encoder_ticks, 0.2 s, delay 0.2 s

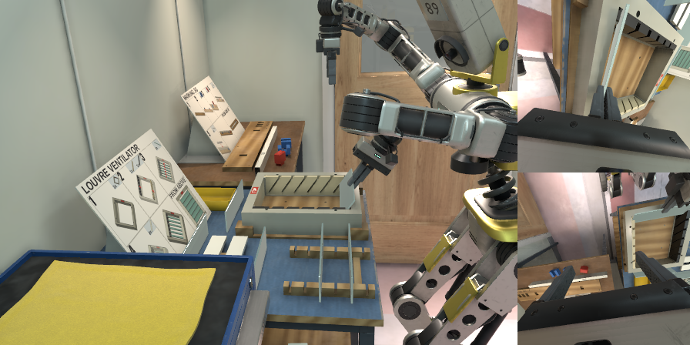R joints 141 52 -107 95 -57 111 -135, 381 -270 346, 0 0 -100, 0 100 0, 110. L joints 103 5 -104 129 62 -90 33, 333 -20 94, 57 -4 -82, 82 -5 57, 3. Torso joints 359. Base. Camera 456 1214 609, 11 -93 -36, -99 -9 -6
3649,2638,832,3130,1401,3308,509,110,3219,2109,861,3517,2749,1023,2427,3,359,0,0,2048

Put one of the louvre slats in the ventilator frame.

3649,2638,832,3130,1402,3308,509,110,3213,2109,853,3510,2740,1028,2425,0,359,0,0,2048
